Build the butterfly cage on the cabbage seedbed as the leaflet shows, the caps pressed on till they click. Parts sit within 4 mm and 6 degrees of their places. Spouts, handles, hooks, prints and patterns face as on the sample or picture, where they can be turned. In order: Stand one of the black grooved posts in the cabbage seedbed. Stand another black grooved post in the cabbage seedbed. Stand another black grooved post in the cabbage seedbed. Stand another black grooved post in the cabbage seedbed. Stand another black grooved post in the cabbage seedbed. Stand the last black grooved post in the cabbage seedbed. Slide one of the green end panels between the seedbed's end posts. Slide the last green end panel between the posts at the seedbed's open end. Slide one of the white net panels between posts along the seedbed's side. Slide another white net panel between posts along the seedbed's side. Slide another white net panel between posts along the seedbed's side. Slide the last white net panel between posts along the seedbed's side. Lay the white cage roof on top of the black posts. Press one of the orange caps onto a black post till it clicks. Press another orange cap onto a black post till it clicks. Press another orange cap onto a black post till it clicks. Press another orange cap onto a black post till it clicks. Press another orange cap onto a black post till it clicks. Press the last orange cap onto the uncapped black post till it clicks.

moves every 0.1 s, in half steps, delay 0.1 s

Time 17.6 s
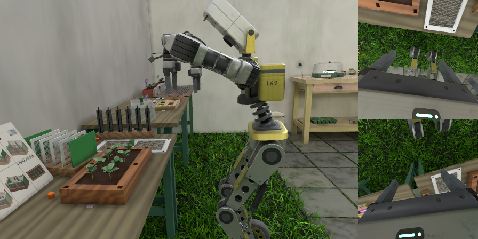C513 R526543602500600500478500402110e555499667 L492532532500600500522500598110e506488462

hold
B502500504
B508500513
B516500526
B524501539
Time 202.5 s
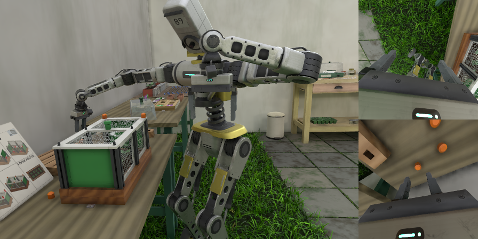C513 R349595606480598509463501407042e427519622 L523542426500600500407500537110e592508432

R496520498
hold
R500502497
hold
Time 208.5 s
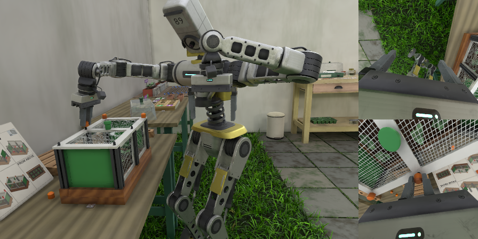C513 R405557487480598508463500407021e426504554 L523542426500600500407500537110e592507432

R500522500
R500526500
R500528500
R500536500
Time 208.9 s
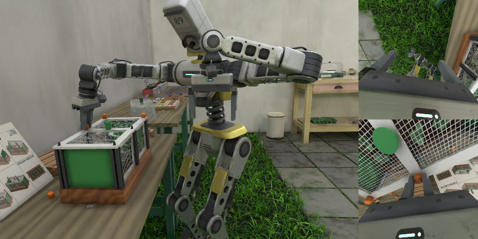C513 R405560487479597508463499407021e426506554 L524542426500600500407500537110e592507432

R499542501
R499540501
hold
hold
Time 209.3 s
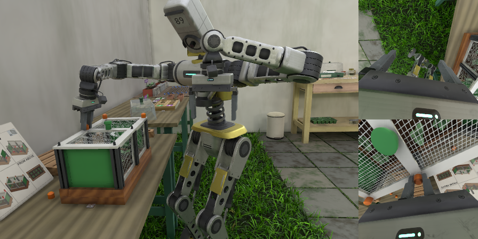C513 R405560487479597508463499407021e426506554 L524542426500600500407500537110e592507432

R500520500
R500506500500500497521
R499502499
R499500501
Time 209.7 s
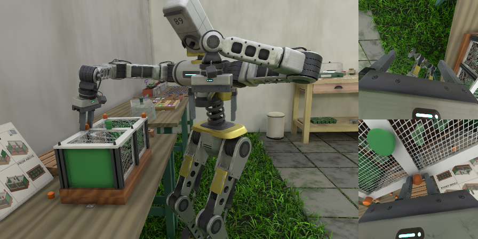C513 R405560487480598508463500407042e426506554 L523542426500600500407500537110e592508432

hold
hold
hold
R500486500
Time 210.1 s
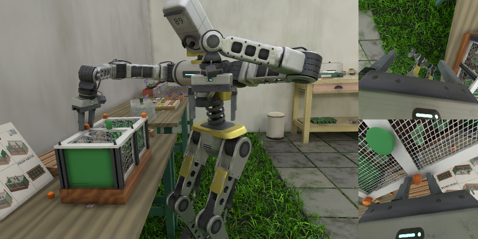C513 R405560487480598508463500407042e426506554 L523542426500600500407500537110e592507432

R500470503
R495450510
R491444525499498499500
R479462556499500496500
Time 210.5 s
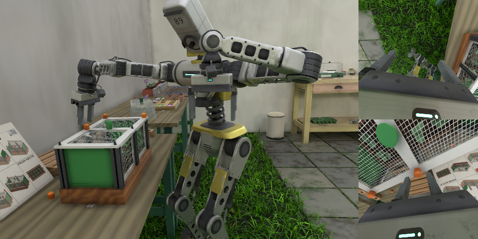C513 R404553488480598508463500407042e425504555 L523542426500600500407500537110e592507432

R466494584497500494500
R460522598499500493500
R462536597499500493500
R463542592499500493500
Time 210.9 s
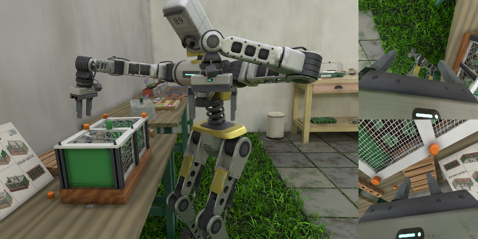C513 R397553506484598506463500407042e420503571 L523542426500600500407500537110e592507432

R463544592497500494500
R462544594497500494500
R462544594497500494500
R462544594499500493500
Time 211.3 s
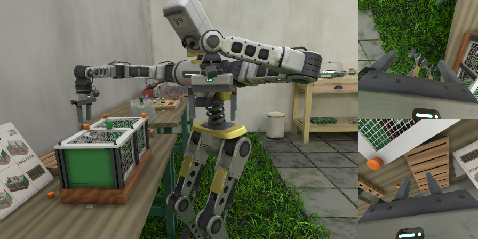C513 R389562526488599504463499407042e418508590 L523542426500600500407500537110e592507432

R462544594500500494500
R463542592499500496500e514512564
R465542594497500494500e515508560
R463542592497500494500
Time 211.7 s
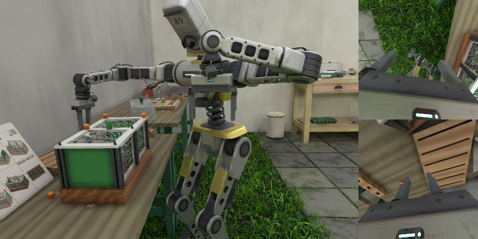C513 R381571545492600503463500407042e420512605 L523542426500600500407500537110e592508432

R462544594497500494500
R463544592497500494500
R465546588499500496500
R467550581499500496500
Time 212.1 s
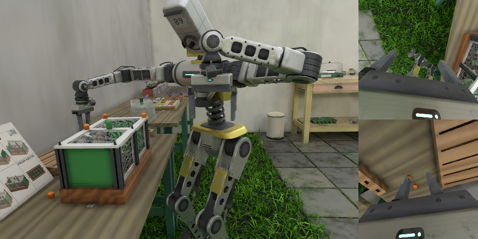C513 R373580565497600501463499407042e424515616 L523542426500600500407500537110e592508432

R471554574499500496500
R476562562
R480564546500500497500
R489554524
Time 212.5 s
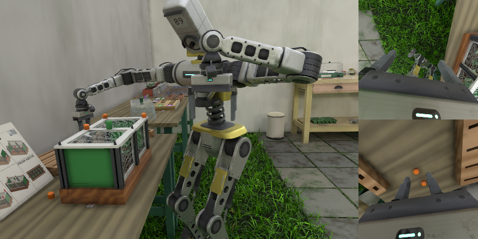C513 R368593580500600500463500407042e425519620 L523542426500600500407500537110e592508432

R495536510
R500518503
R500508500
hold
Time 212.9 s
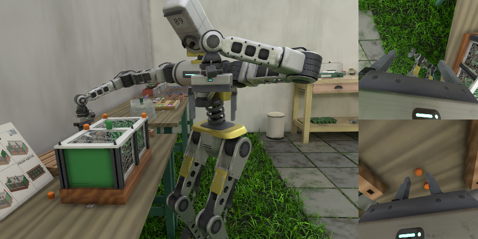C513 R367599582500600500464500407042e425522618 L523542426500600500407500537110e592508432

hold
hold
R500510500
R497522500500502500500
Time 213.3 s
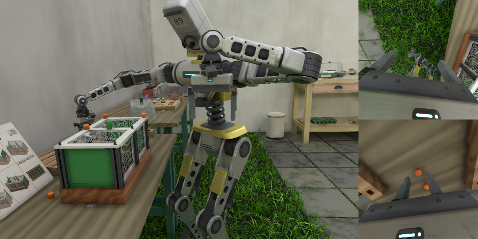C513 R367600582500600500463500407042e425522618 L523542426500600500407500537110e592508432

R497538500
R500548500
R500544500
R500530500
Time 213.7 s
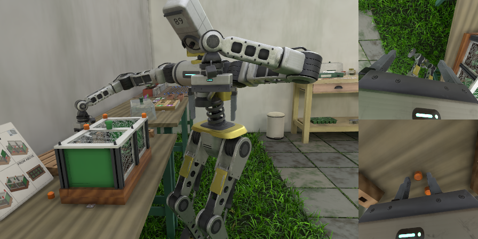C513 R366608582501600500463500407042e424525615 L523542426500600500407500537110e592508432

R500514500
hold
hold
R500500500499500501460
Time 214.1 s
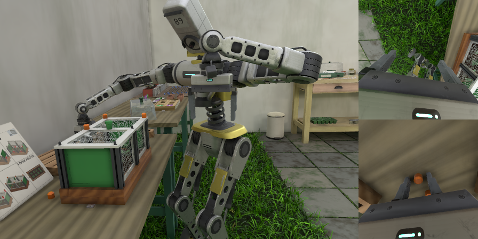C513 R366611582500600500463500407042e424527614 L523542426500600500407500537110e592508432

R500500500499500501460
R500500500500500500472
hold
hold
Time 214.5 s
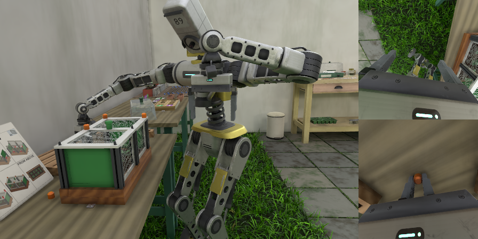C513 R366611582500600499463499407021e424527614 L523542426500600500407500537110e592508432

hold
R500486500
R503468497
R509442489
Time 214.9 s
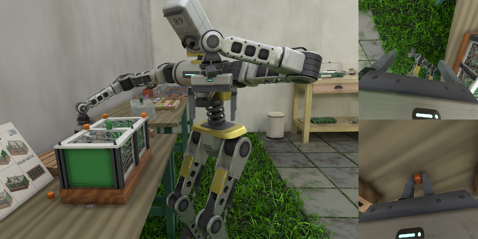C513 R366610582500600500463500407021e424526615 L523542426500600500407500537110e592508432

R516424479
R528414465
R540414454e508466520
R547420448e504468513
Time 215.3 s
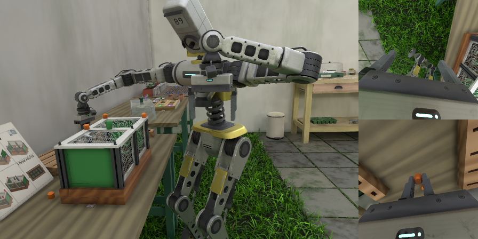C513 R371593576500600500463499407021e426521620 L523542426500600500407500537110e592508432

R550426442
R553430439
R553428436
R553430436
